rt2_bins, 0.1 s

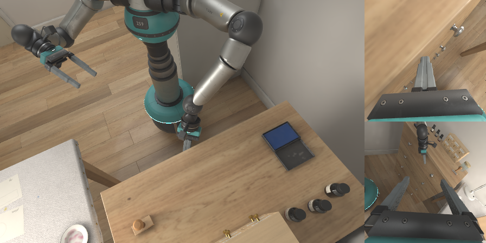R 378 -83 315, 18 86 -47, 91 4 42, 80. L 470 301 74, 54 2 -84, 6 -100 2, 0. Camera 688 426 858, -41 -21 -89, -32 94 -8

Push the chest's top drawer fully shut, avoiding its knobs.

0 128 128 128 128 128 128 0 123 123 130 128 128 128 254
